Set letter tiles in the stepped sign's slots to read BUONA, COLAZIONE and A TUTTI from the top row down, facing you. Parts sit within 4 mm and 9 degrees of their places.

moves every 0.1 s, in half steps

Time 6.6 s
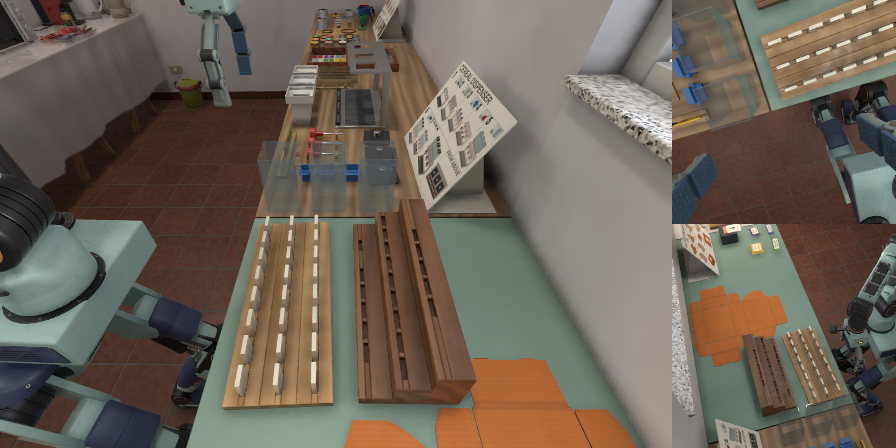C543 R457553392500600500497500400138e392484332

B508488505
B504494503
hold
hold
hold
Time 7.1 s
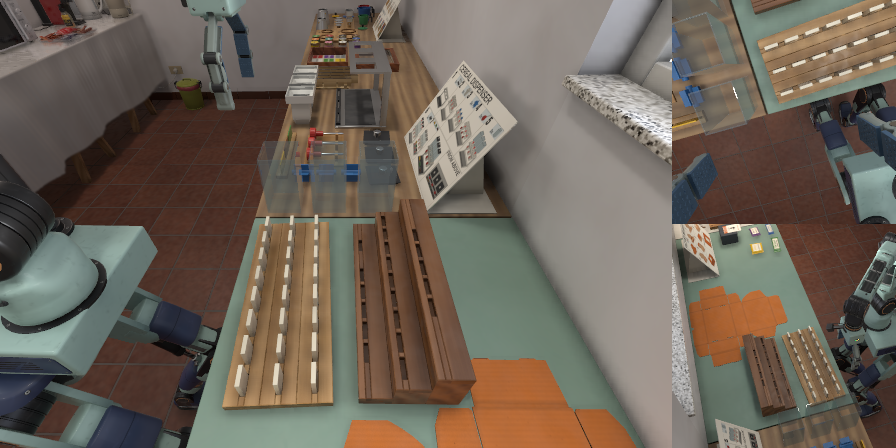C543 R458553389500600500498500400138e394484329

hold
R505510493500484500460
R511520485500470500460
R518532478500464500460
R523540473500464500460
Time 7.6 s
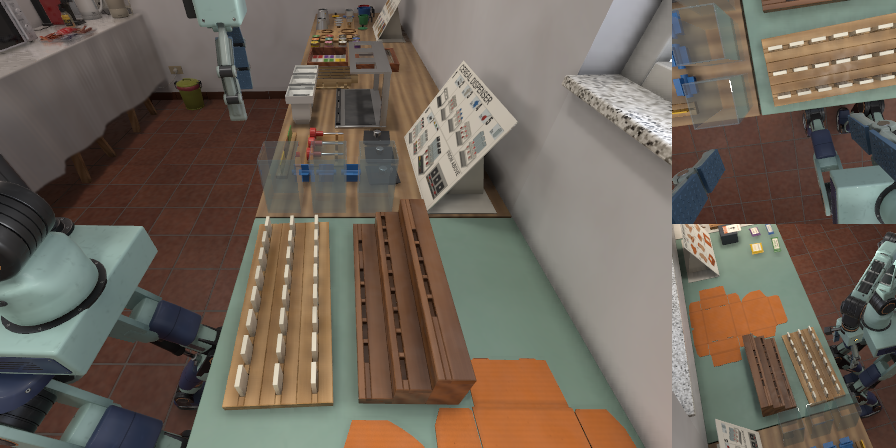C543 R460557386500600500516500401120e395484328

R528548466500464500460
R529556461500464500460
R531558461500466500460
R533558461500466498460
R533558461500464498460
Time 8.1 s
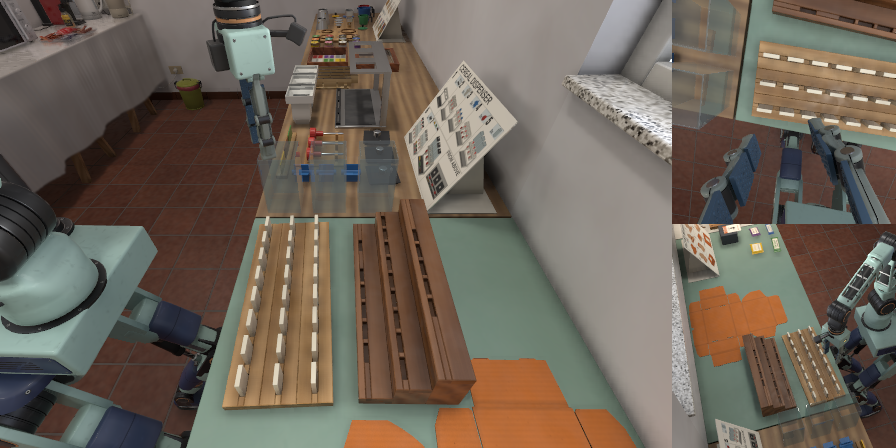C543 R468572376499600500548500412048e398485327

R531558461500464498500
R532558459500464500500
R532558459500464500500
R531558461500464498500
R531558461500464498500
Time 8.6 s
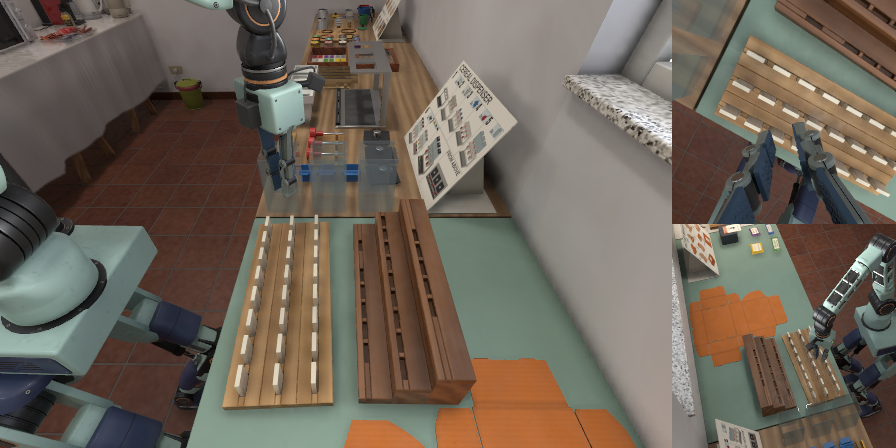C543 R477588366499600500575501434023e406486326

R532558459500464498500
R531560461500464500500
R529562461500464500500
R530562465500464498500
R528562468500464498500
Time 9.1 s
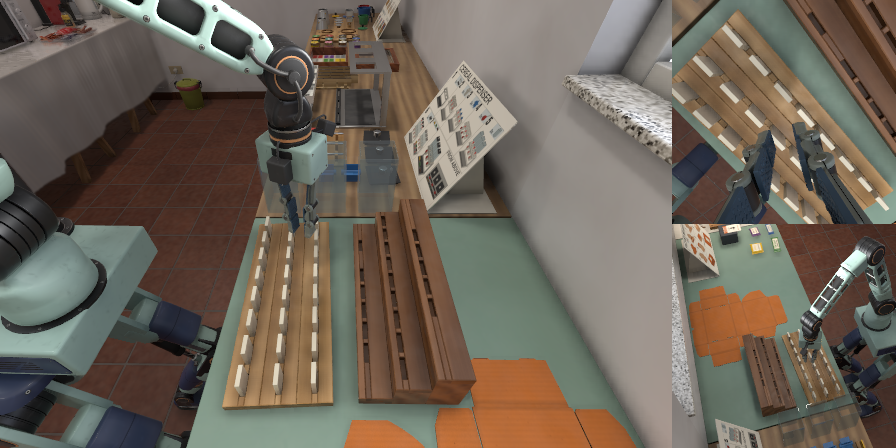C543 R485605355499600500593501463023e417490322

R523562471500466498500
R518560478500466498500
R511552485500464498500
R507540492500464498500
R503528495500466498500
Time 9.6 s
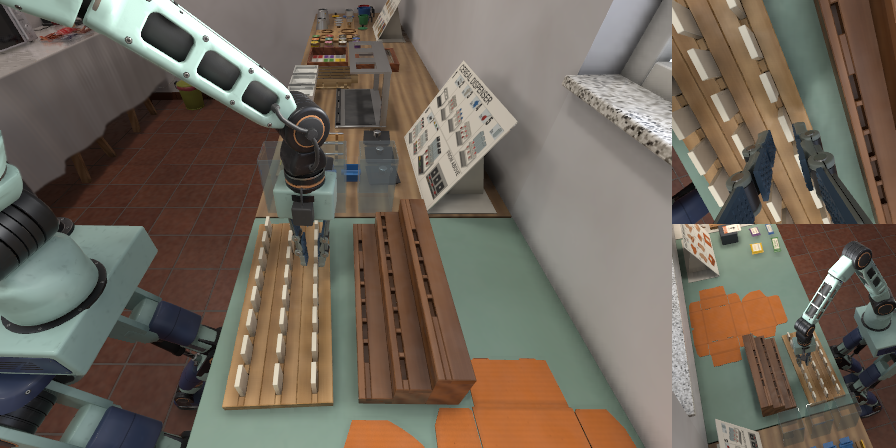C543 R489619350499600500600501492023e428495319

R502514498500478500500
R502504500500494500500
R500500500
hold
R500502500
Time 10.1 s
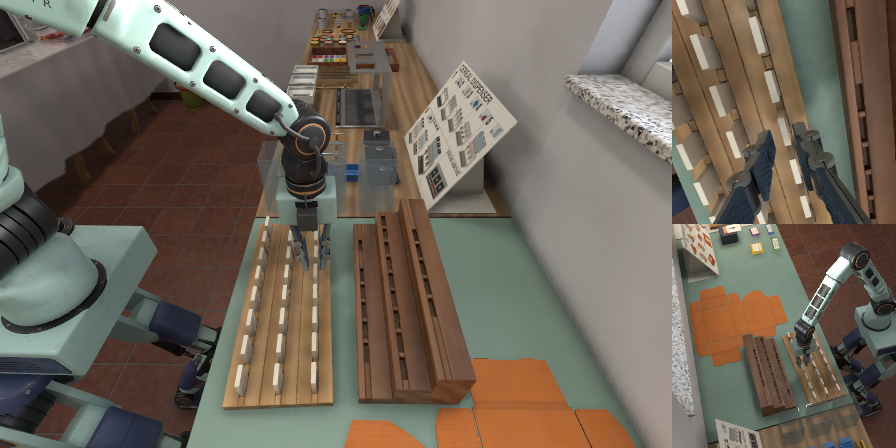C543 R489622349500600500600500505023e429496319

R500520502
R501540504
R501542504
R500534502
R500518502
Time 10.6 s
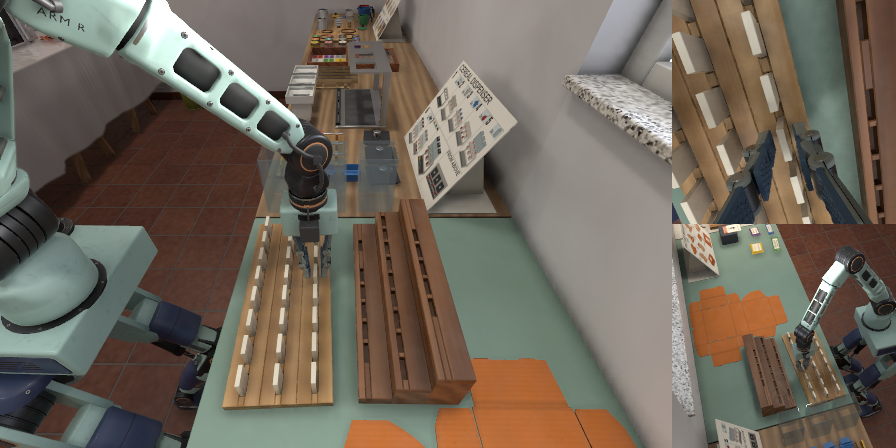C543 R490630350500600500600500505023e434499319

R500506500
hold
hold
R500500500500500500477
hold
hold
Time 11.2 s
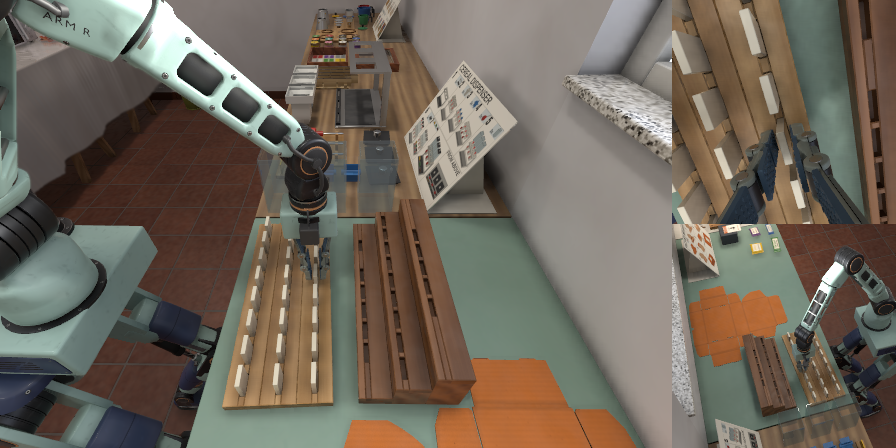C543 R490631350500600500600500505011e435499319

hold
hold
hold
R500490500
R500472500
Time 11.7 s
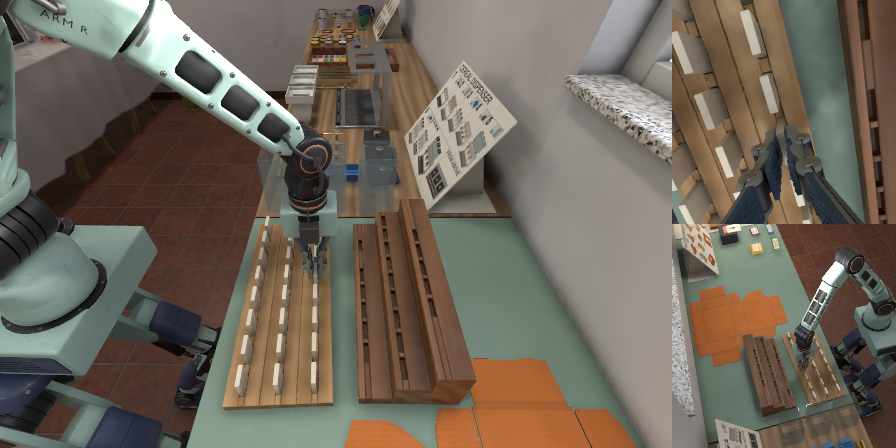C543 R490630350500600500600500505007e434499319

R511454504
R531442510
R550438516
R566440521500502500500
R574446523
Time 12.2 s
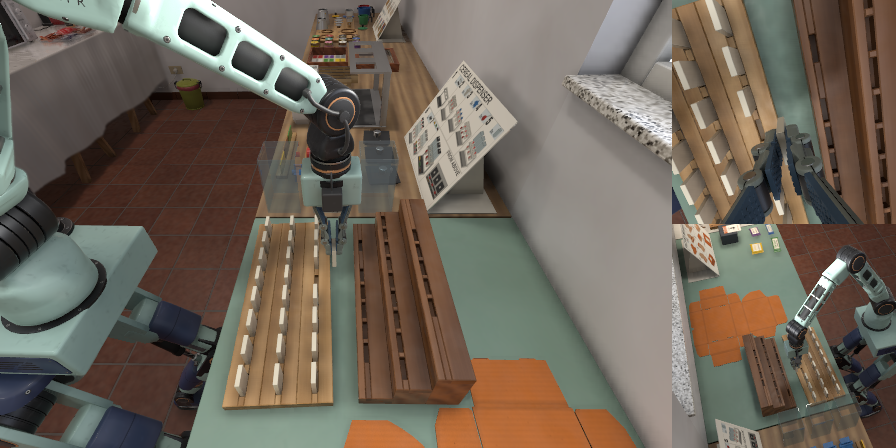C543 R502614354500600500600500504006e433498320

R581450524500502500500
R583452524500502500500
R586454523500504498500
R589460524
R589468524500502498500
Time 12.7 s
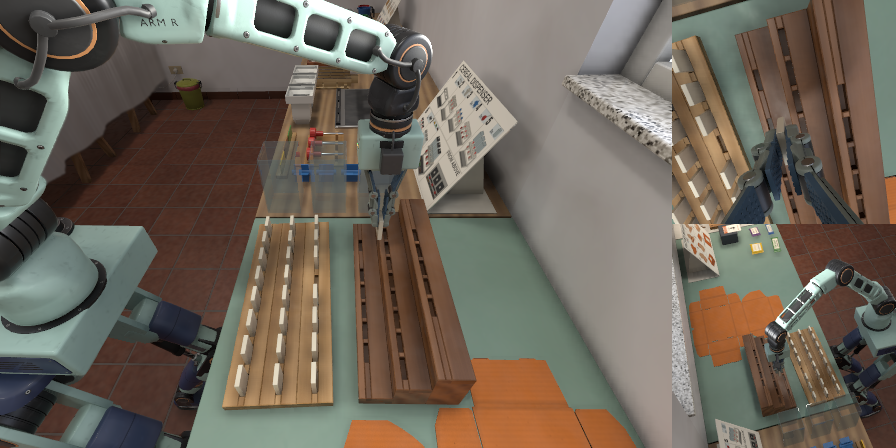C543 R525601360500600500600500502006e446508324

R589482524
R584502519500502498500
R566520513
R540532506
R519526502
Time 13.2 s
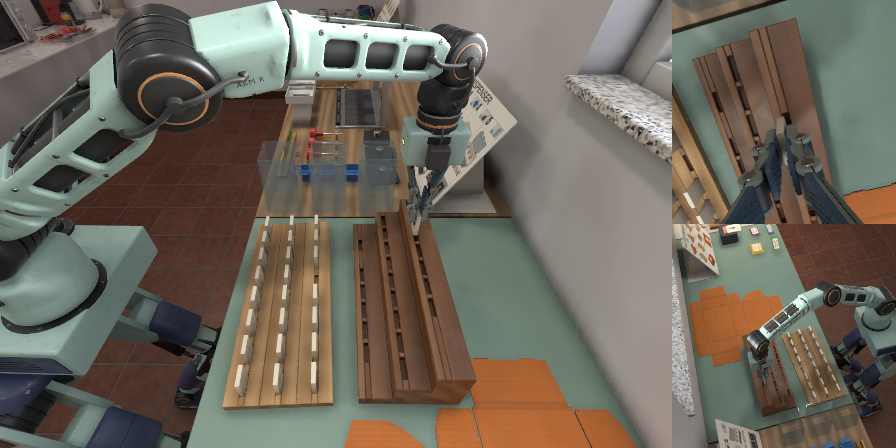C543 R541603364499600499600501501006e460526332

R506512501
hold
hold
hold
R502502500
R504506497
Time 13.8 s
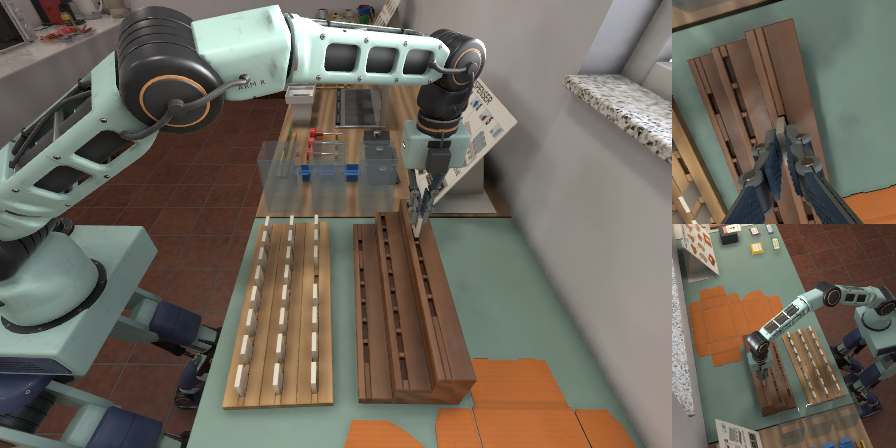C543 R542605364500600500600500501006e460527332

R504510497
R502510498
R500512500
R500512500
R500514500
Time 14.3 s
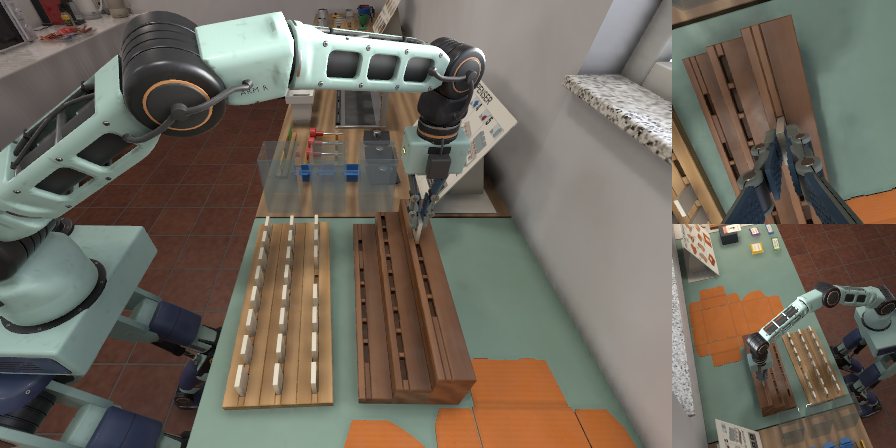C543 R542607364500600499600500501006e461528332

R500512500
R500508500
hold
hold
hold
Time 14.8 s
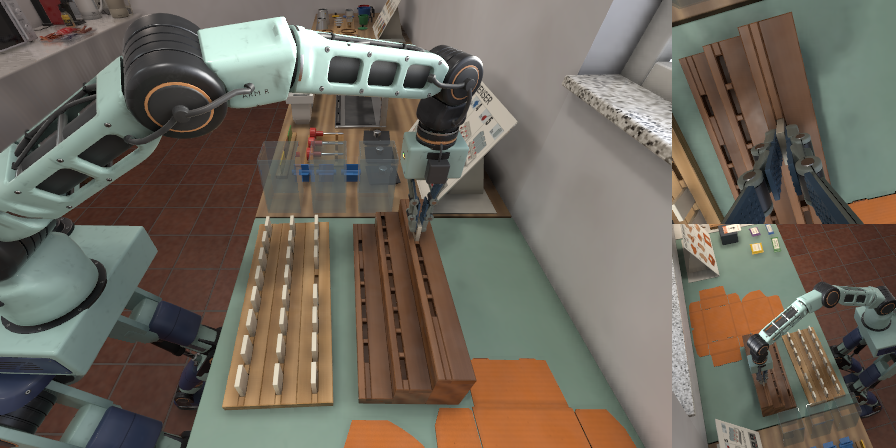C543 R542610364500600500600500501006e461528331

R500500500500502500515
hold
hold
hold
hold
hold
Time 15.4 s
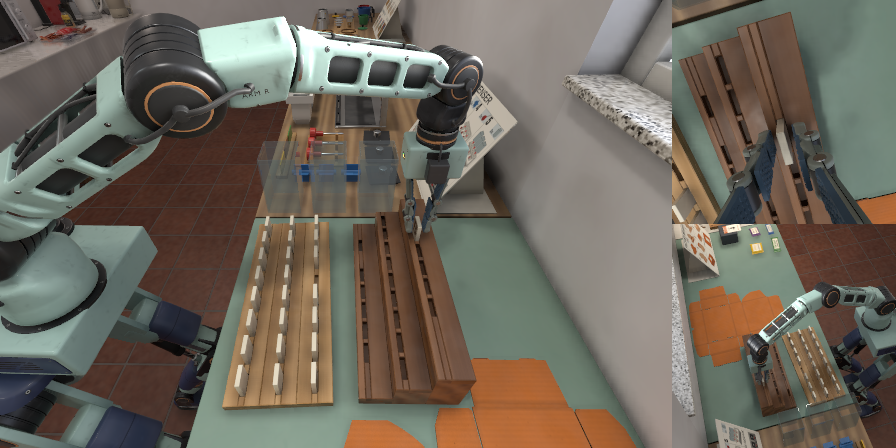C543 R542610364500600500600500500022e461528331

R500488500
R500468500
R493444495
R481422488
R462424473500498500500
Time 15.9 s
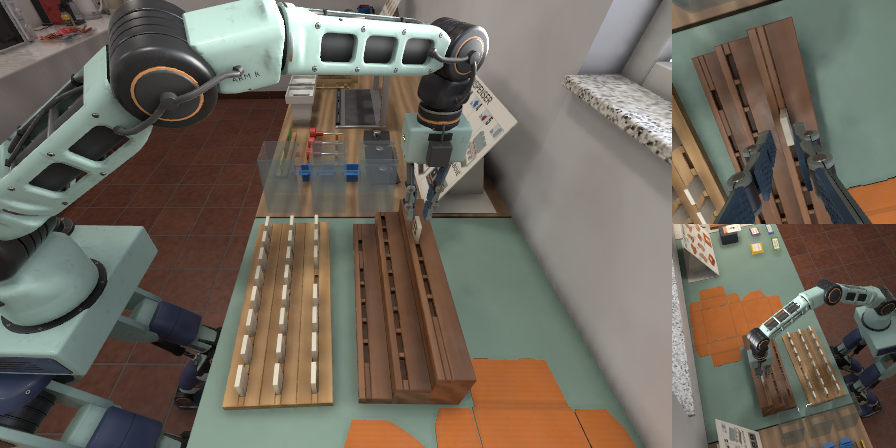C543 R541601363500600500600500500022e458524331

R434448457e440420449
R417480444
R410502441500498502500
R411520443
R412532443
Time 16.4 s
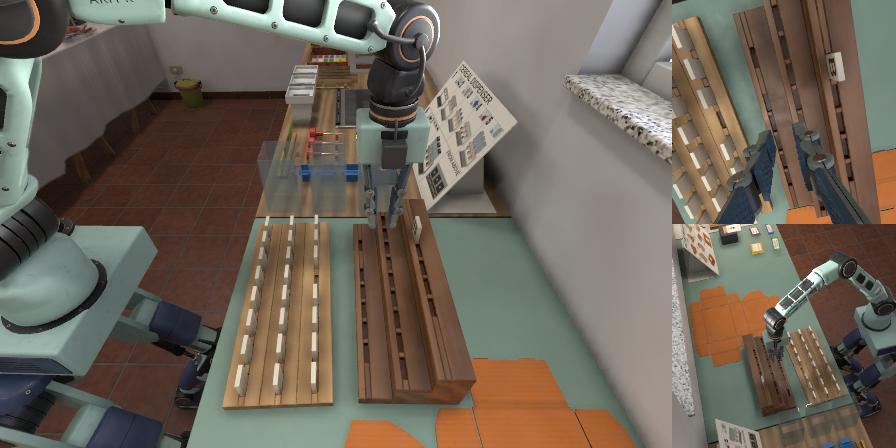C543 R522593350501600500600499502022e439502318

R414536442500498502500
R412538443
R414540442
R415542444
R414542442498498502500
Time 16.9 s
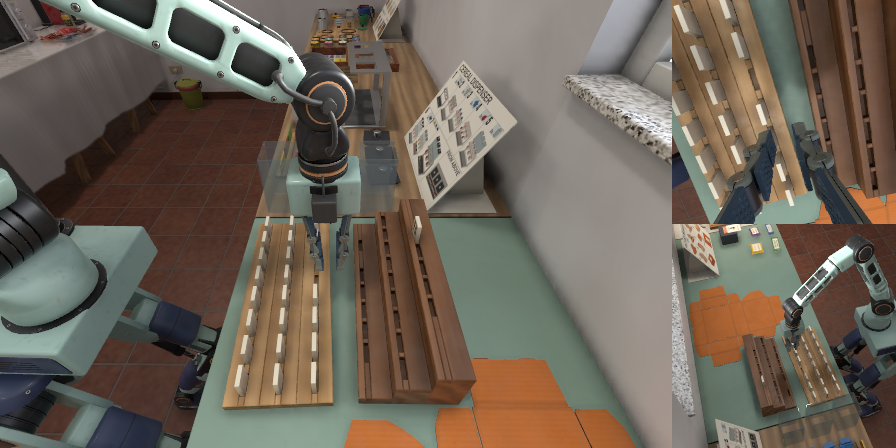C543 R496605333501600500600499502022e421492313

R414542442
R415542444
R415540444500498502500
R417536446
R419536445
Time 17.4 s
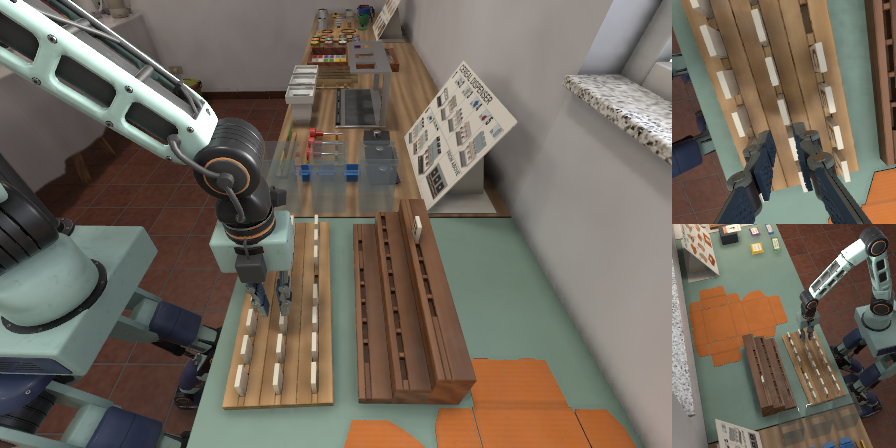C543 R475615319500600500600500504022e407487313

R433532455
R450528467
R474518481
R488508492
hold
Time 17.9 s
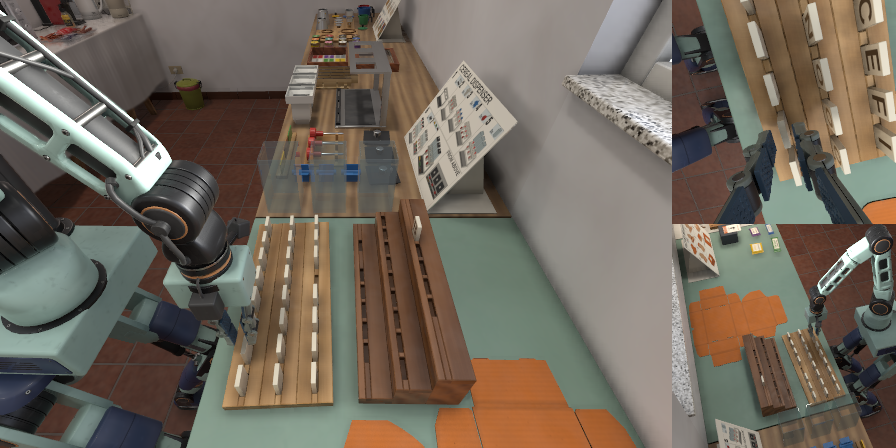C543 R461622310500600501600500504022e403486313

hold
R502500502500498500500
hold
hold
R500520500
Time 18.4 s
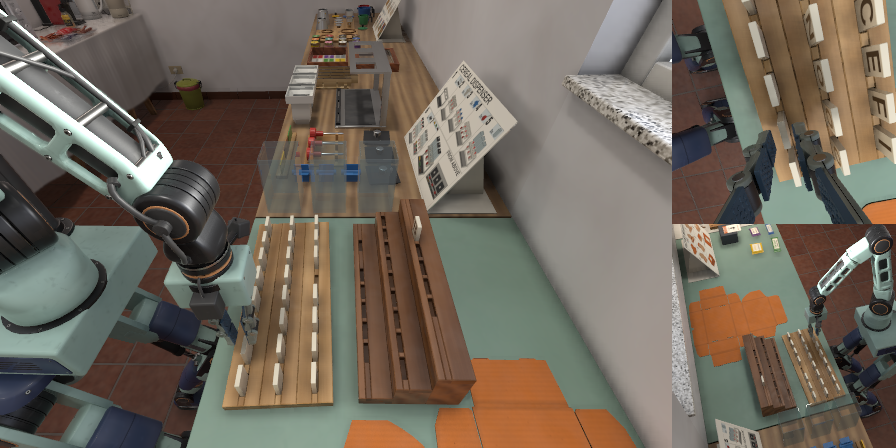C543 R462622310500600500600500505022e403486313

R500540500
R500544500
R500534500
R500520500
hold
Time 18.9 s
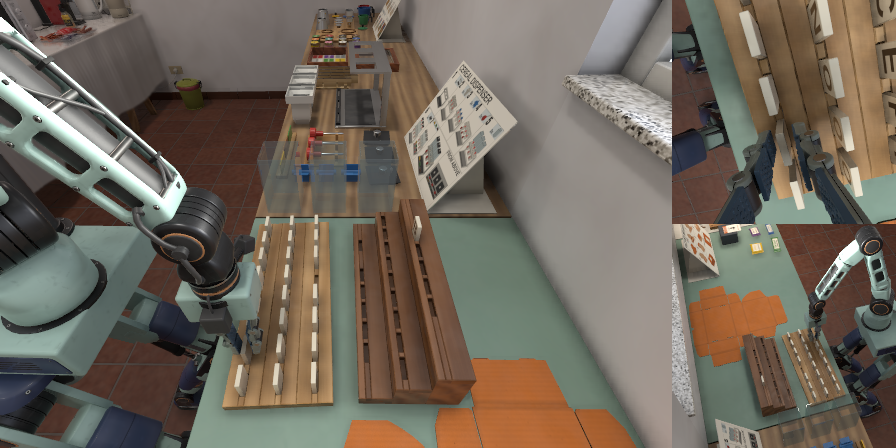C543 R462631310500600501600500505022e411489309

hold
hold
R500500500500500500478
hold
hold
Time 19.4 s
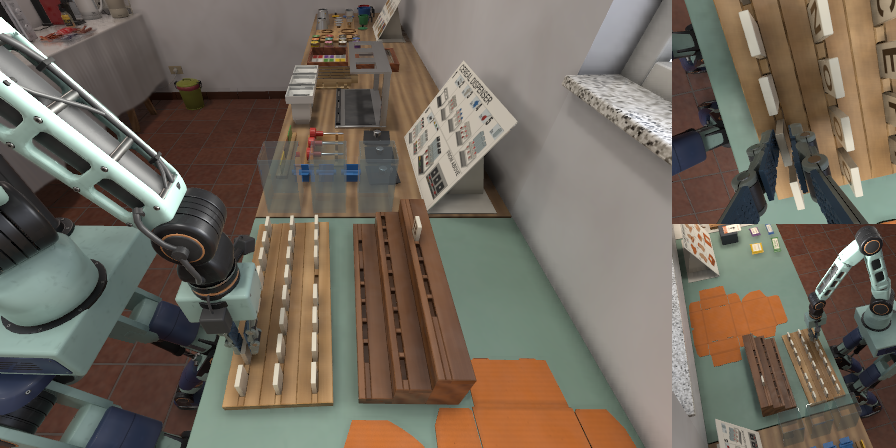C543 R462631310500600500600500505009e411489309

hold
hold
hold
R500496500
R500480500
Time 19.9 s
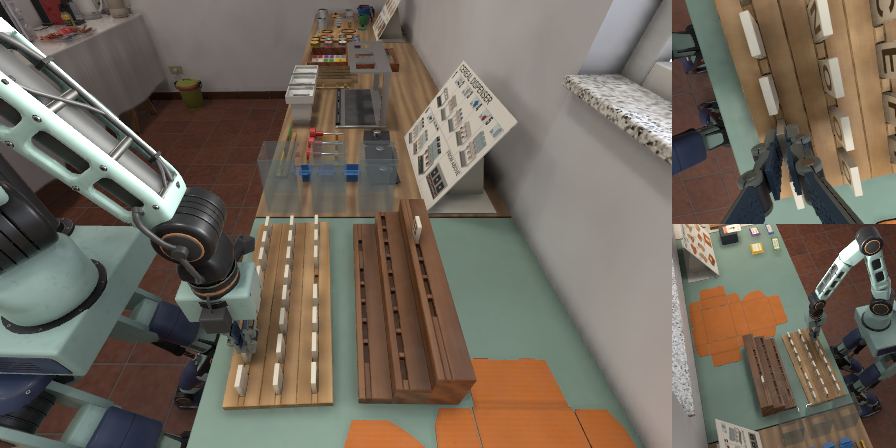C543 R462630310500600500600500505007e411489309

R502462502
R519446512
R538442525
R559444537
R571452545500502500500
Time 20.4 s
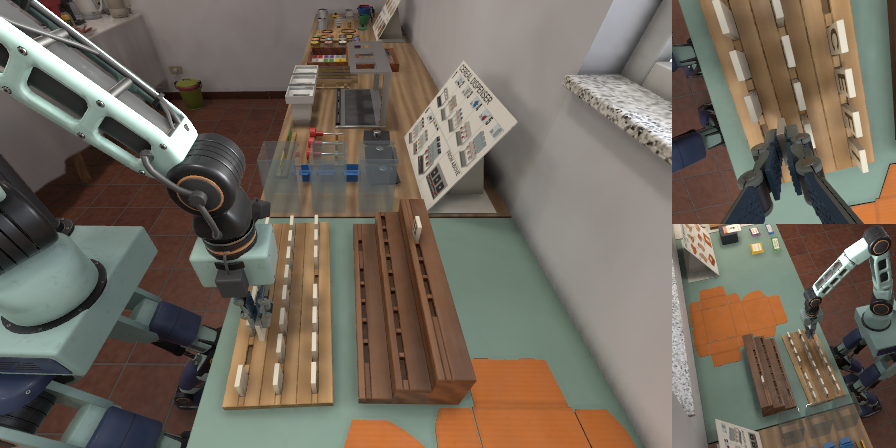C543 R469617315500600500600500505007e405487313

R578460549
R582462550500502500500
R582464550
R582468550
R584472550502502498500
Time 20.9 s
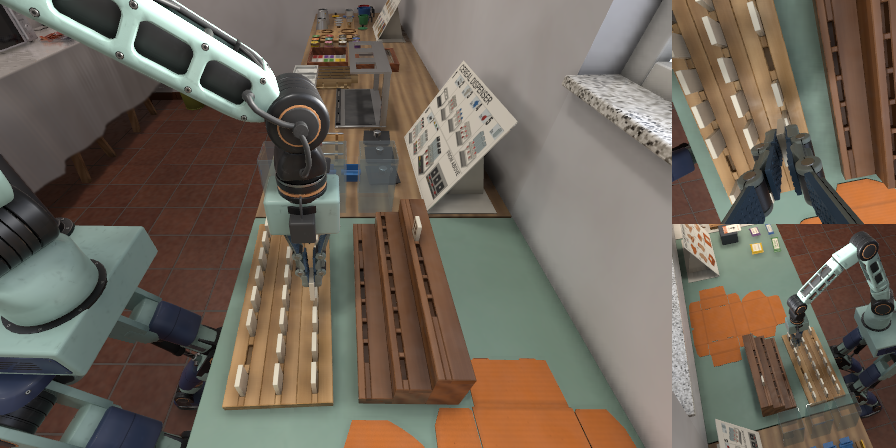C543 R493606330499600500600501503007e418491313

R586472550
R585474548
R586478550500502498500
R588482549
R589484547
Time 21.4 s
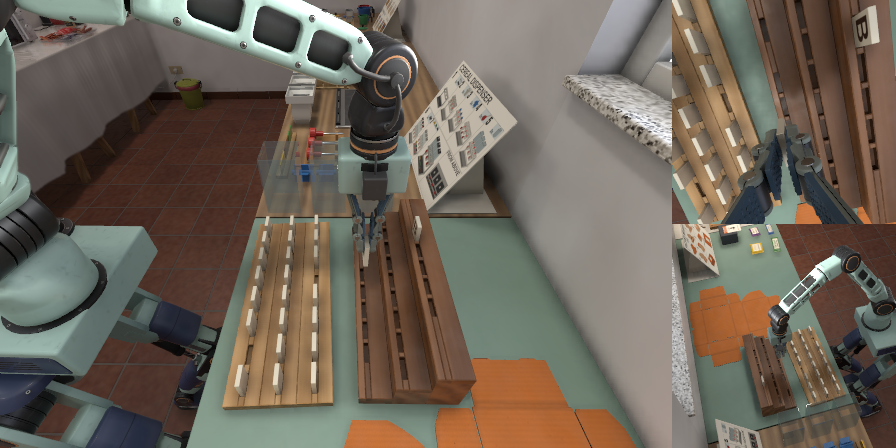C543 R517600343499600499600501502007e436501315

R591490544502502498500
R591496542
R587508537
R578520529500502498500
R556528515
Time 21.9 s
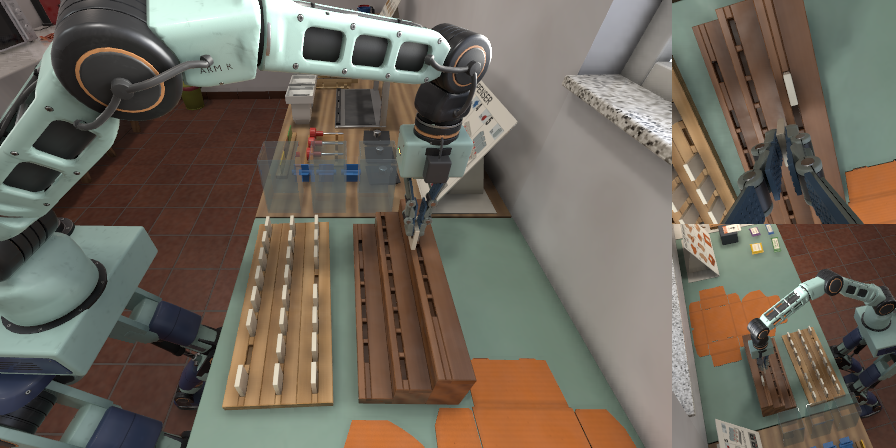C543 R538601352499600500600501500007e456519324

R536530507
R516518501
hold
hold
hold
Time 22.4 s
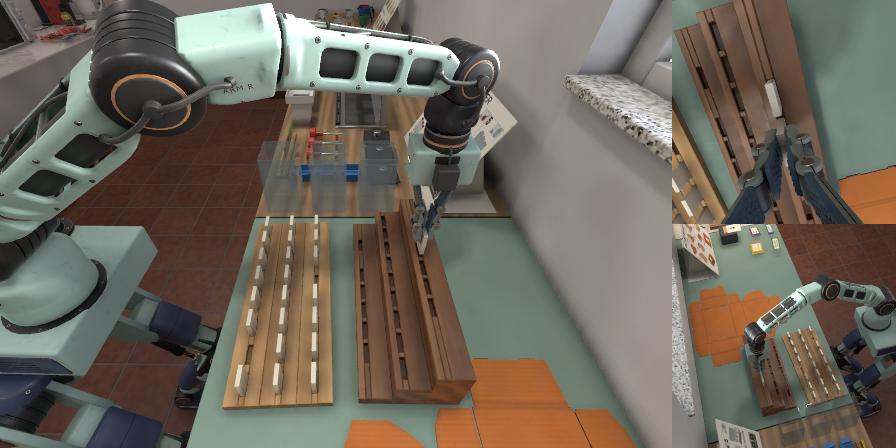C543 R542605353500600500600500500007e459524325

hold
R500504502
R499508504
R498510502
R500510500
R500510500
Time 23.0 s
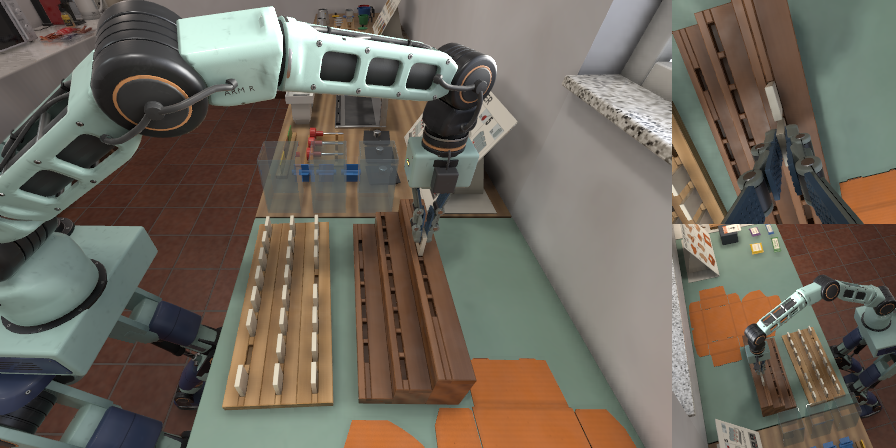C543 R542607353500600500600500500007e459525325

R500512500
R500512500
R500512500
R500508500
hold
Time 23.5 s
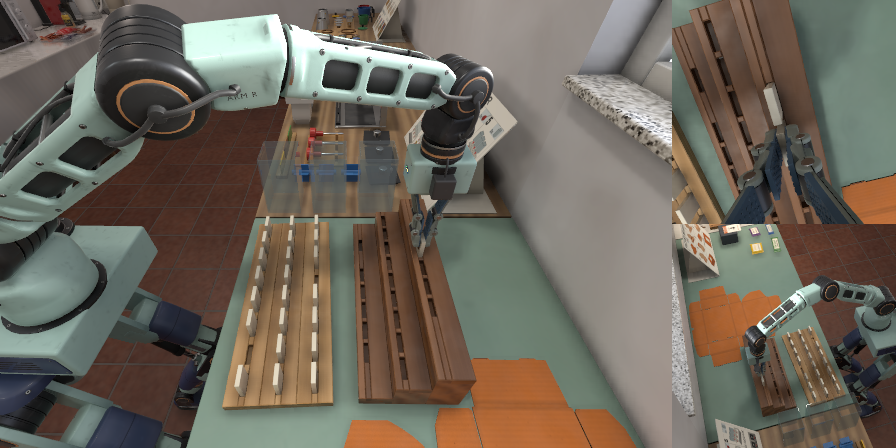C543 R542610354500600500600500500007e460525325

hold
R500500500500500500515
hold
hold
hold
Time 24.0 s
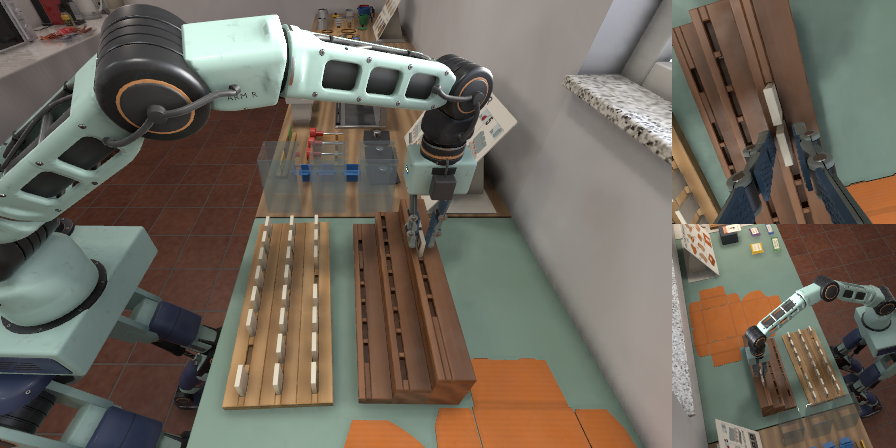C543 R542610353500600500600500500022e460525325

R500498500
R500484500
R498464498
R489440494
R476428484
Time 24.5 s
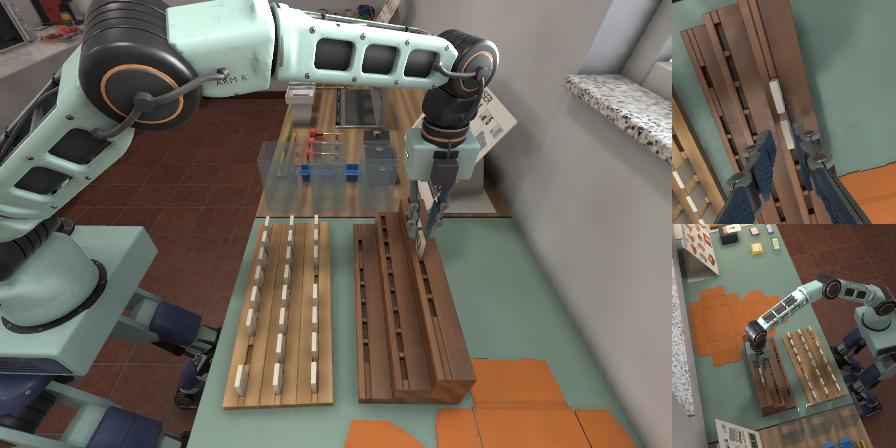C543 R541602353500600500600500500022e458522325

R453446469
R429474453500498502500e439428451
R417502446
R417520444500498502500
R420532449500498502500
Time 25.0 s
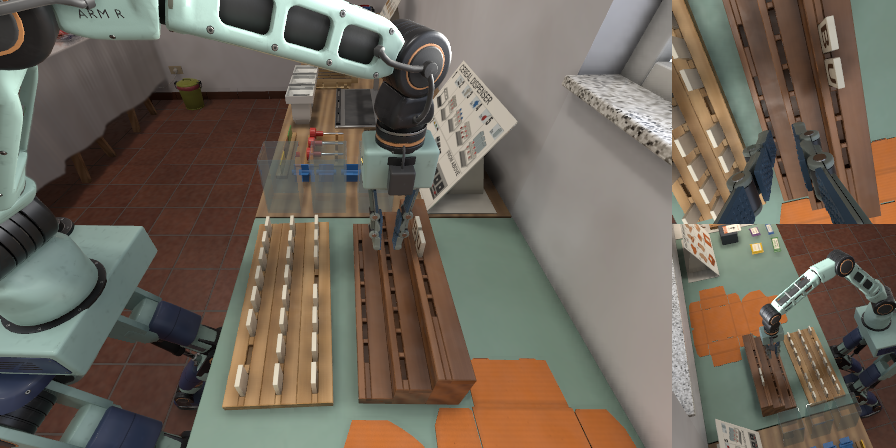C543 R523597341501600500600499501022e442505315

R420536449500498502500
R422538449
R420540447498498502500
R422540449
R420542449500498500500
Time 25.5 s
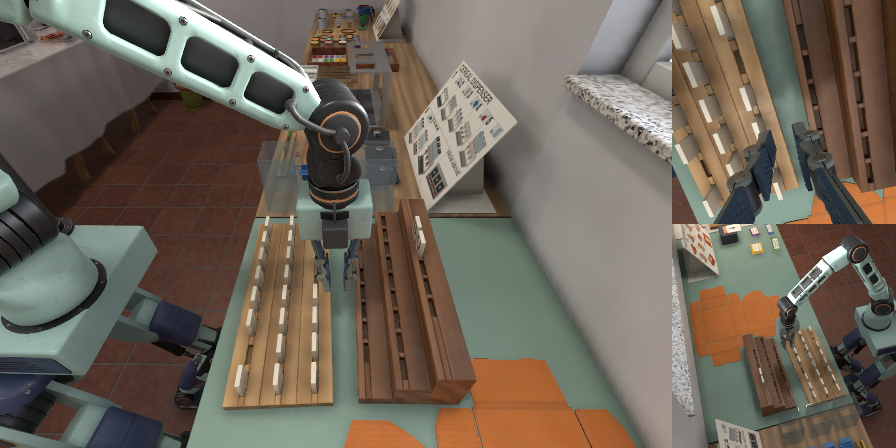C543 R499609326500600500600500503022e426495310

R422540449500498500500
R422538449500498502500
R427538452
R431536455498498502500
R448528466
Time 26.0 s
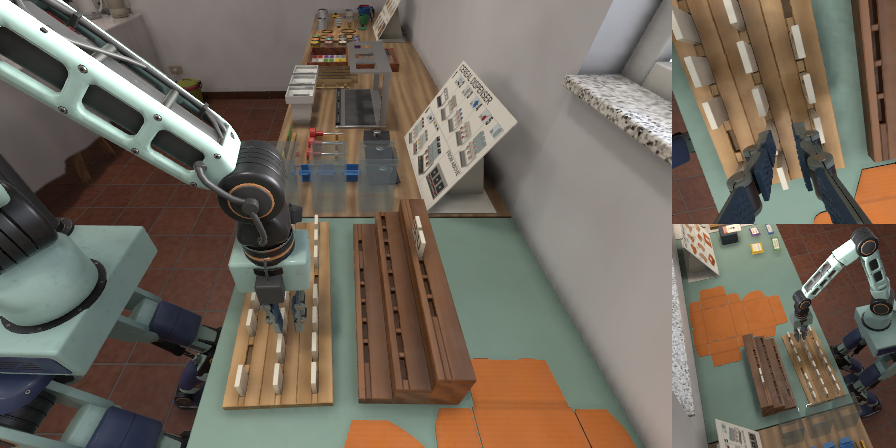C543 R480619313500600500600500505022e415490308

R467522478
R483514489
hold
hold
hold
R500522500
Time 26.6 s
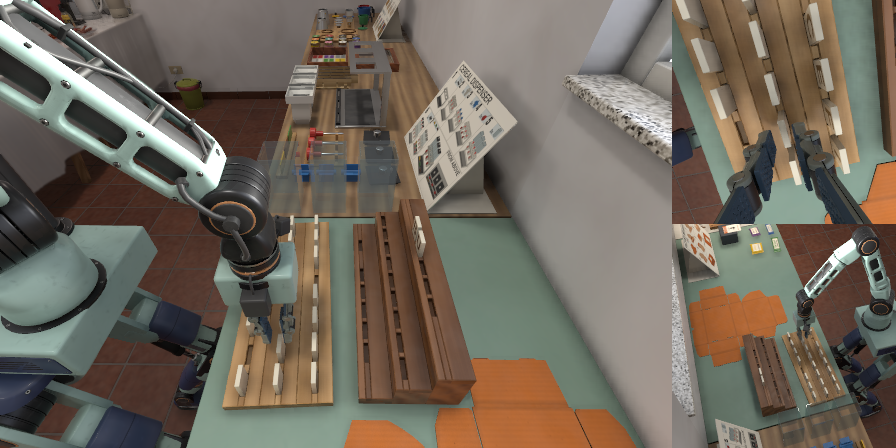C543 R477621311500600500600500505022e414490307

R500544500
R500546500
R500534500
R500518500
R500506500
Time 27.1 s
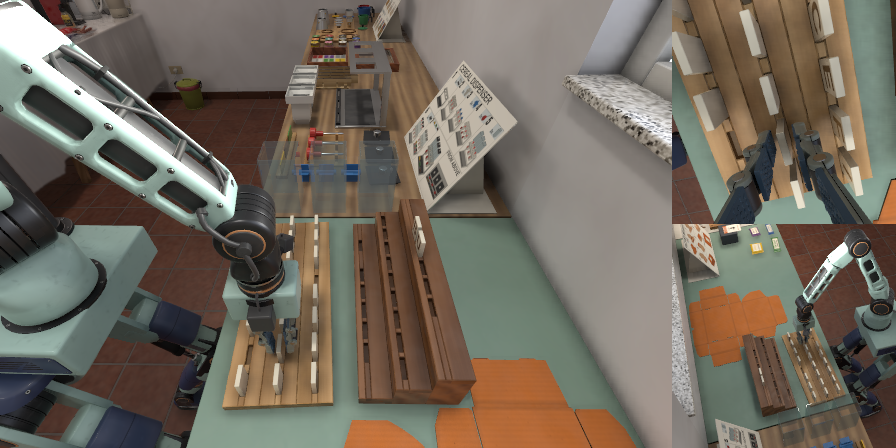C543 R477631311499600500600501505022e421493305

hold
R500500500
R500500500500500500478
hold
hold
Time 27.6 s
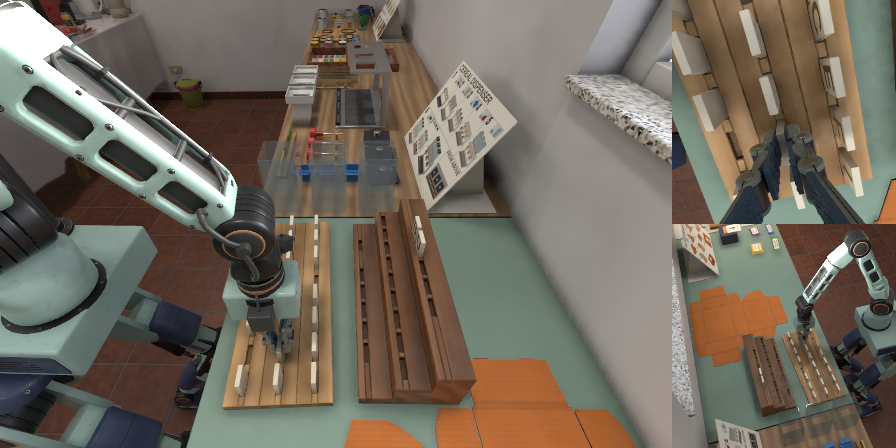C543 R476631311500600500600500505009e421493305

hold
hold
hold
R500496500
R500480500
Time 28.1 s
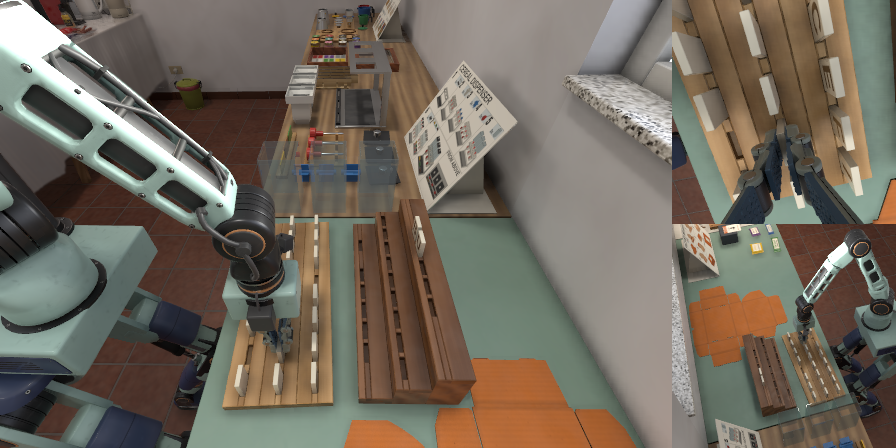C543 R476630311499600500600501505006e421493305

R504460501
R523446514
R545442529
R563444540500502500500
R575448546
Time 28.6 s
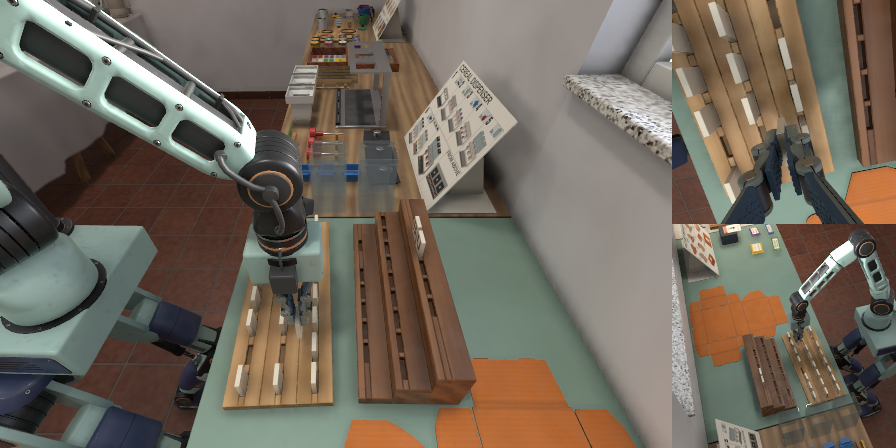C543 R487615317500600500600500504007e418491308

R582452548
R585456548502502500500
R585460546
R585462546500502498500
R587464547500502498500
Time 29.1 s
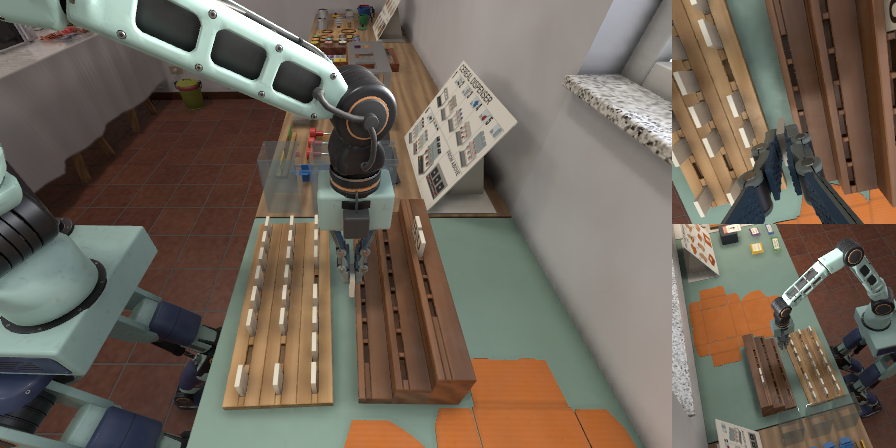C543 R510604330500600500600500502006e431497310

R591468546
R595476544502502498500
R594484542
R589500535500502498500
R583514528
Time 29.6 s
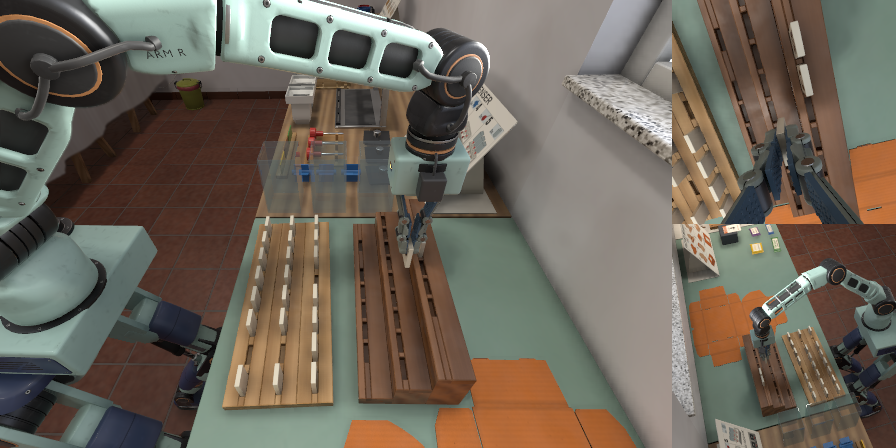C543 R533599340499600500600501501006e450513316

R562526516500502498500
R538530506
R516518499
R504506499
hold
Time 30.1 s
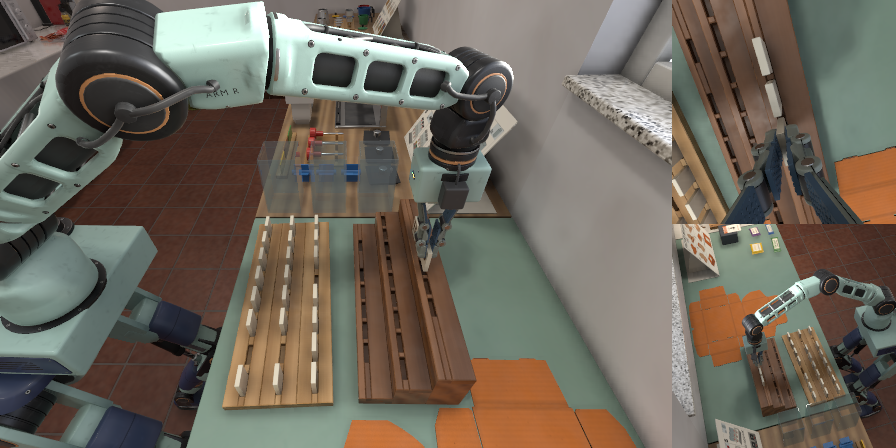C543 R542605342500600500600500500006e458522319

hold
hold
R502502500
R502508500
R500512500
R500512500
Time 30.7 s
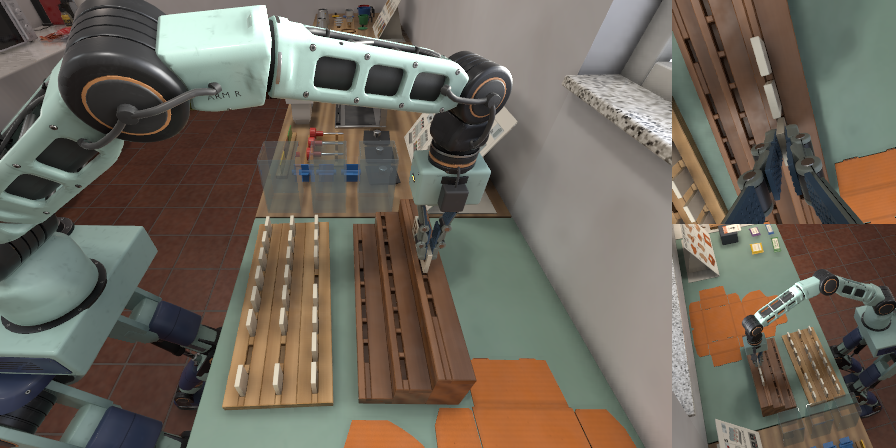C543 R542606342500600500600500500006e458523319

R500510500
R500510500
R500512500
R500512500
R500508500
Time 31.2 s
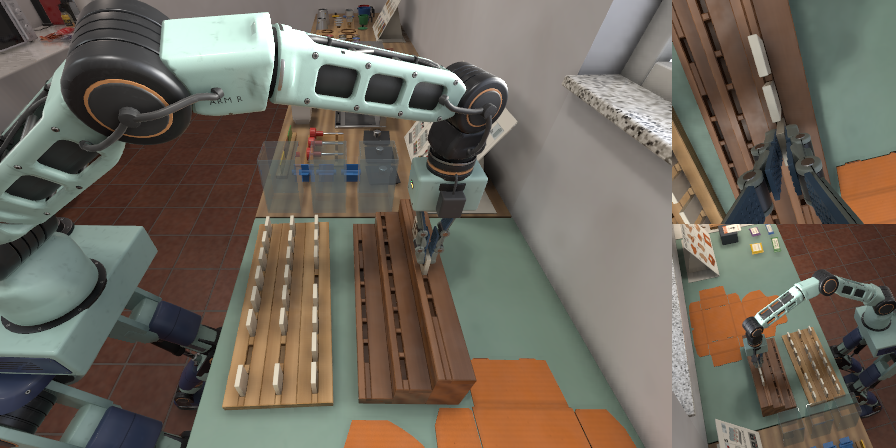C543 R542609342500600500600500500006e459523319

hold
hold
R500500500500500500515
hold
hold
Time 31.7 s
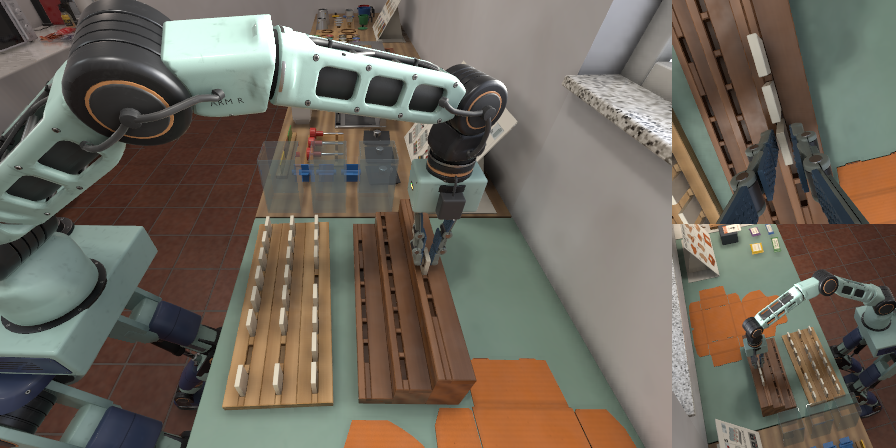C543 R542609342500600500600500500017e459523319

hold
hold
R500486502
R498468500
R488444502
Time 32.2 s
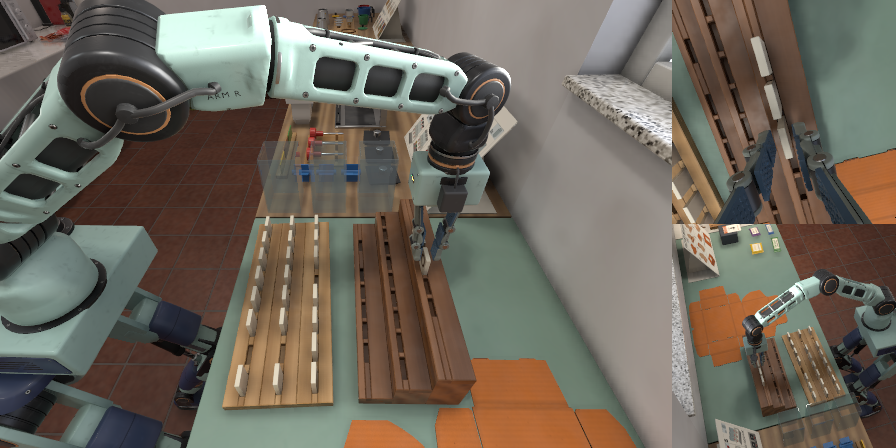C543 R542605342500600500600500500022e458522319

R476428503
R448440505
R420474508500498500500
R404506510
R402526510500498502500e435444483
